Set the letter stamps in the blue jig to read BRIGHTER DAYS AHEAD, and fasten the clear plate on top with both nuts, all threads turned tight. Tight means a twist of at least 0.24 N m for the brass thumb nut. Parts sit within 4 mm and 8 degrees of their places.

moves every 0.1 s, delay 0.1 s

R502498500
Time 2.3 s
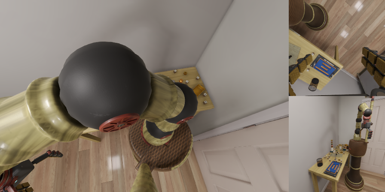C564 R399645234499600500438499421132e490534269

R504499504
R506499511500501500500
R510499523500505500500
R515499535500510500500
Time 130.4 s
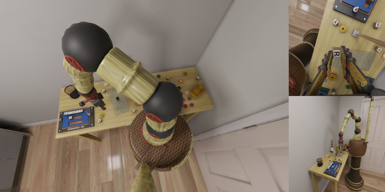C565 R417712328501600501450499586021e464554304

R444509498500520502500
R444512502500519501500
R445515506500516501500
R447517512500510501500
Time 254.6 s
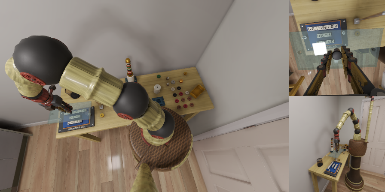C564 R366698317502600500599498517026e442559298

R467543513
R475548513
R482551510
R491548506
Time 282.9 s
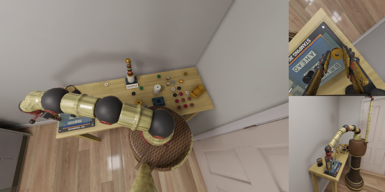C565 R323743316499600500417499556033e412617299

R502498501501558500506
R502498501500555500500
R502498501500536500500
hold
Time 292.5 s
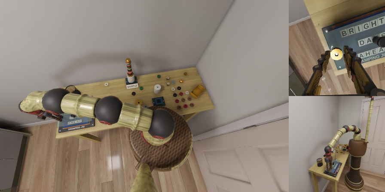C565 R323743316501600500599499512040e412619299

R502498500500442500489
R502498500499441500500e496510500
R503498500499449500500
R503498500500486501500
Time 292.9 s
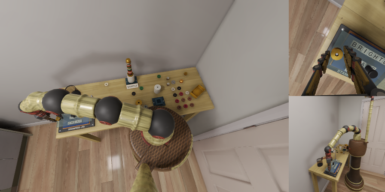C565 R323744316501600500566499575040e412618299

R502497500500528500500
R502497500500551500500
R502498500501555500500
R502498500501555500500
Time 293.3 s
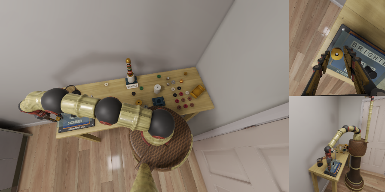C565 R323744316501600500578499562040e412618299

R502498500501555500500
R502497500500555500500
R503498500500555500500
R503498500501555500500
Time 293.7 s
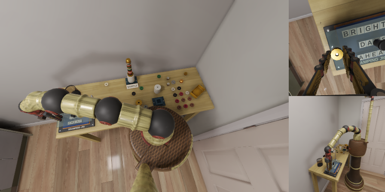C565 R324744316501600499598499479034e412618300

R503498500501555500500
R503498500501556500500
R503498500501556501500
R503498500501555501500
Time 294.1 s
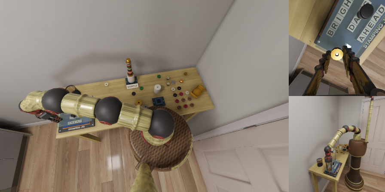C565 R324744316501600499554499416034e412618300

R503498500501555500500
R503498500501555500500
R503498500501555500500
R503498500501555500500
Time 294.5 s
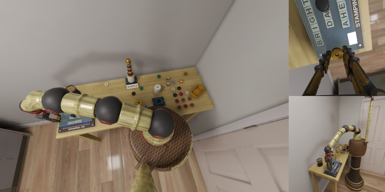C565 R323744316500600499479499402034e412617300

R503498499501556500500
R502498499501556499500
R502498499501555499500
R502498500501555499500
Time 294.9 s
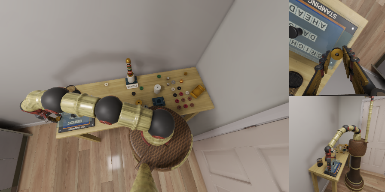C565 R323744316499600499415499447034e412617299

R502498500501555499500
R502498500501555499500
R502498500501555499510
R502498500500556500506
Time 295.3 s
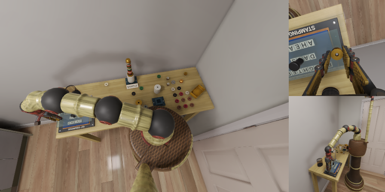C565 R323744316499600500402499521034e412617299

R502498500500552500500
R502498500500534500500
hold
hold
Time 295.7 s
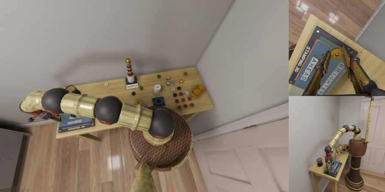C565 R323744316499600500430499571037e412617299

hold
R502497500500500500500
hold
hold
R503498500
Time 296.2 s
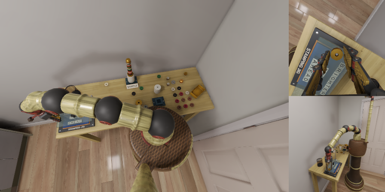C565 R323744316500600500432499573040e412618299

hold
R502498500500496500500
R502497500500479500500
R502497500500459500500
R503497500500448500500
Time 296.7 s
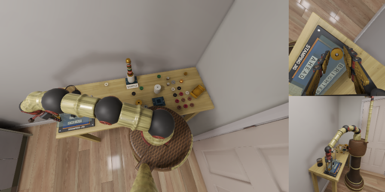C565 R323744316500600501414499550040e412617299

R503498500499446500500
R502497500499447500500
R502497500499447500500
R502498500500446500500
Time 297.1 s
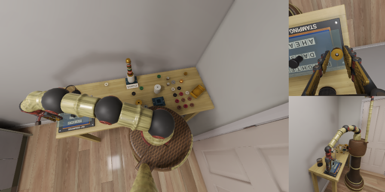C565 R323744316500600500403500477040e412617299

R502498500500446500500
R502498500499446500500
R502498500499446500500
R503498501499446500500
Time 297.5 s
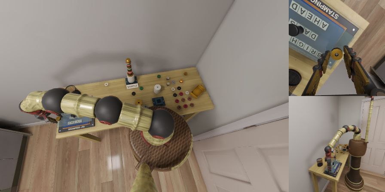C565 R323744316500600499446499416040e412618300

R503497500500446501500
R502497500500446501500
R502498499500446500500
R502498500499447500500
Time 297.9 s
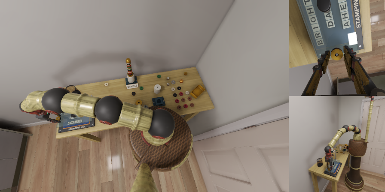C565 R323744316500600500520500402040e412618299

R502498500499447500500
R502498501500446500500
R503498500500446500500
R503498500500446500500e495511500
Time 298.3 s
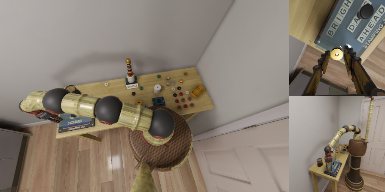C565 R323744316501600500577499436040e412618299

R502497500499450500500
R502498500499468500500
R502498500500487500500
hold
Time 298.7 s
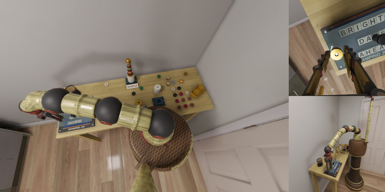C565 R324744316501600500599499488040e412618300

R502497500500500501484
R502497500
hold
hold
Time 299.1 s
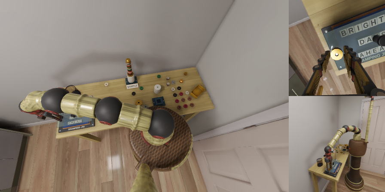C565 R323744316501600500599499488040e412618300

hold
hold
hold
hold
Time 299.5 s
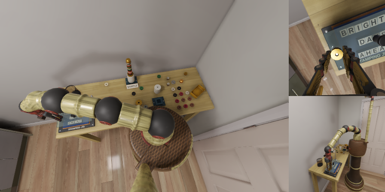C565 R323744316501600500599499488034e412618299

hold
hold
R503498500500504500500
R503498500500522500500
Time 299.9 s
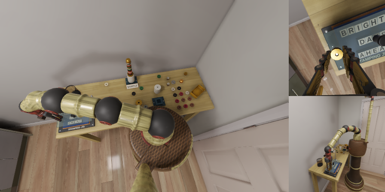C565 R324744316500600500599499486033e412618299

R503498500500541500500
R503498500501552500500
R503498500501555500500
R503498500501555500500
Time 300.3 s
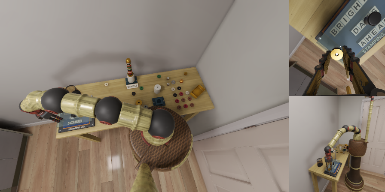C565 R324744316500600499569499428033e412617300

R503498500501554500500
R503498500501549500500
R503498500501545500500
R503498500501543499500
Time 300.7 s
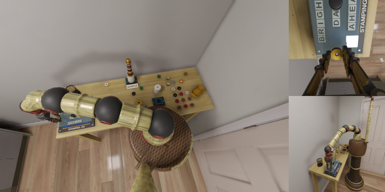C565 R324744316499600499513499401033e412617300

R503498500501542499500
R503498500501542499500
R503498500501539500500
R503497500501526500500
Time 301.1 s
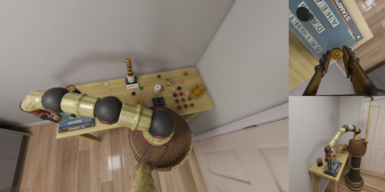C565 R324744316499600499450499413033e412617300

hold
hold
R502498500
R502498500500503500510
R502498500500503500506
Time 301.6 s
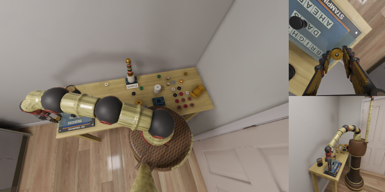C565 R324744316499600500444499417033e412617300

hold
hold
hold
hold
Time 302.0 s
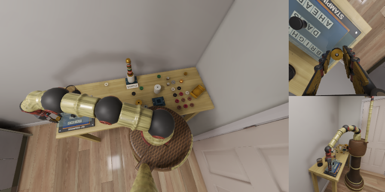C565 R324744316499600500443499418040e412617300

R502496500
R502490500
R503481500
R507468500
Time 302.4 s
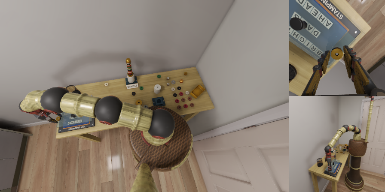C565 R324741316499600500442499419039e413614299

R514458501500500500504
R530460502
R547470503500499499500
R558481503500498499500
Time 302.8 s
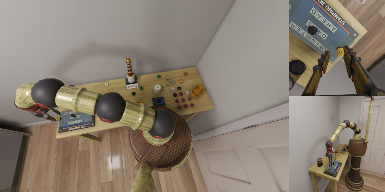C565 R332728316499600500442499419040e417600299

R559486504500497499500
R560490506499497499500
R560492507499497499500
R560492508500497499500
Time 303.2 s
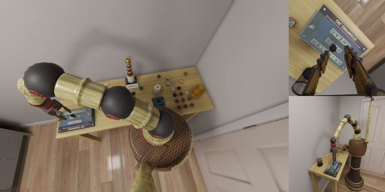C565 R358723318499600499445499416043e429577302

R560491509500496499500
R560491510500496499500
R560491511500497499500
R560492512500497499500
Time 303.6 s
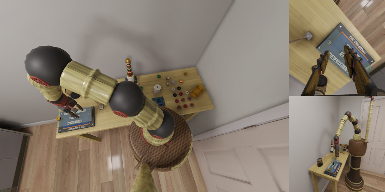C565 R382720322499600500450499414043e440565304

R559492514500497499500
R559493515500497499500e520483513
R558493516500497499500
R557494517500497499500
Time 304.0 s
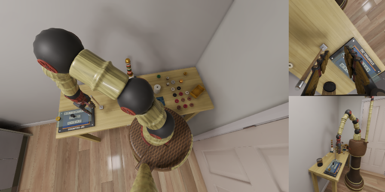C565 R405718328499600499453499412043e451556309

R557494518500497499500
R558494519500497499500
R557494520500497499500
R556495522500497499500
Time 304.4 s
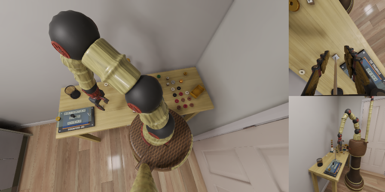C565 R428716336499600499457499410044e463550315

R556496523500497499500
R555496524500497499500
R555496525501497499500
R555497526501497500500
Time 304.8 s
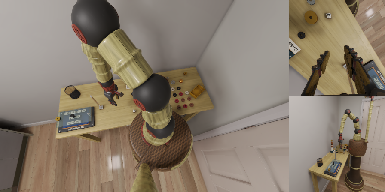C565 R450715345499600499461499408043e475547322

R554497527500497500500
R553497529500497499500
R553498530501497499500
R552498531501497499500
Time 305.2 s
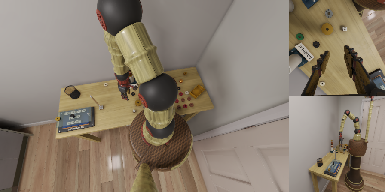C565 R471714357498600499466498406044e489546329

R551498531501497499500
R550499533501497499500
R550500533500497499500
R549499535500497499500
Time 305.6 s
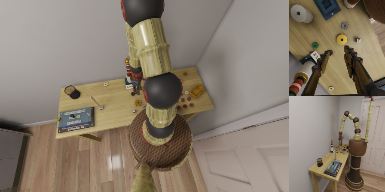C565 R492714370498600499470498405043e502547337

R549499535501497498500
R549500536501497498500
R548501535501497499500
R548501536501497499500
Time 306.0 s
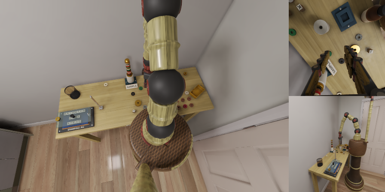C565 R511715384499600499474498403043e515550343

R548502535501497499500
R548503535
R549505534501497499500
R549505534501497499500
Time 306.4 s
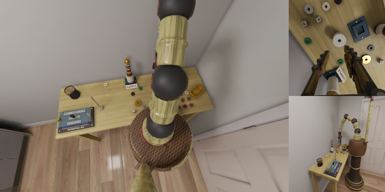C565 R531717398499600499478499403043e526555349

R550506533501497499500
R550507533501497499500
R550509532500497499500
R550510531501497499500
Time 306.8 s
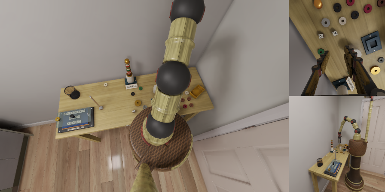C565 R551720411499600499482498402043e538564356

R550511530501497499500
R551512529501497499500
R551513528501497499500
R550515526501497499500
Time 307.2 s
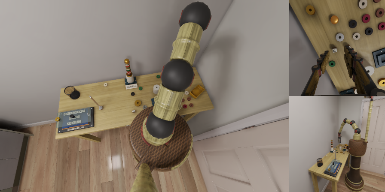C565 R572726423499600498486498401044e549575362

R550515526501497499500
R550517525501497499500
R551518525501498499500
R549522522
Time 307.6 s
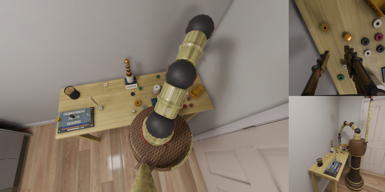C565 R592733433499600498491498400043e560590367

R545525520501499499500
R532530514
R518532508
R507526502
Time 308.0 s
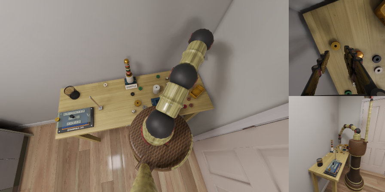C565 R605746440499600498492498400044e567608370

R501517500
R499506499
R499502498
hold
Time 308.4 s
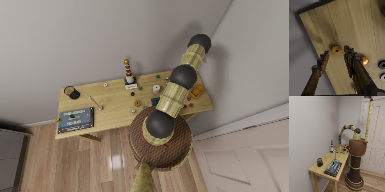C565 R606751440500600499491499400044e568612371

hold
hold
hold
R499498498
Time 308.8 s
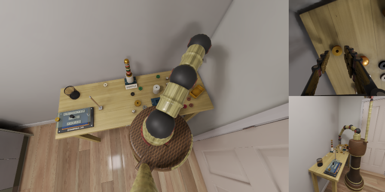C565 R606751440500600499491499400043e568612371

R497498497
hold
hold
hold
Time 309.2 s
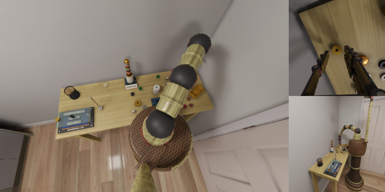C565 R606751440500600499491499400044e568612371

R500505498500502500500
R500511498500503500500
R500515498500503500500e504518506
R500514499501502500500
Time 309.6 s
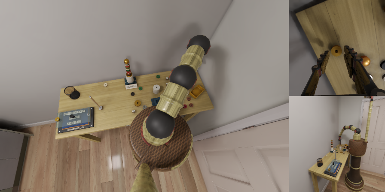C565 R606755440500600499488499401044e568615372

R500513498
R500509498
R500503498500501500500
hold
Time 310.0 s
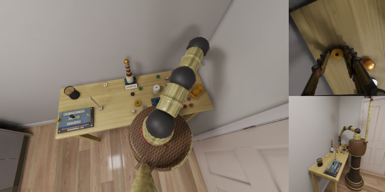C565 R606760440500600499487499401044e569618373

R500497499
R500497499500500500482
hold
hold
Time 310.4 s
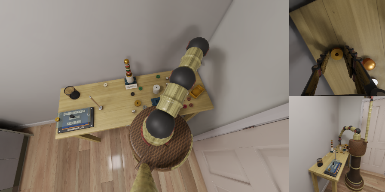C565 R606759440500600499487499401044e569618373

hold
hold
hold
hold
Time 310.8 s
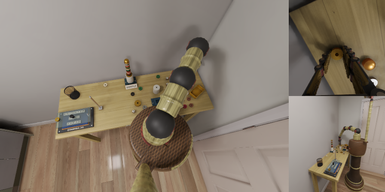C565 R606759440500600499487499401034e569618373

hold
hold
hold
R500491498
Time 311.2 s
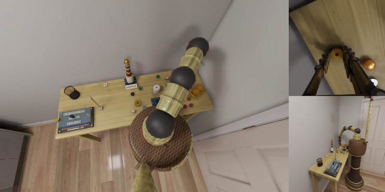C565 R606759440500600499487499401033e569618373

R499482498
R494468495
R485460488
R472461481
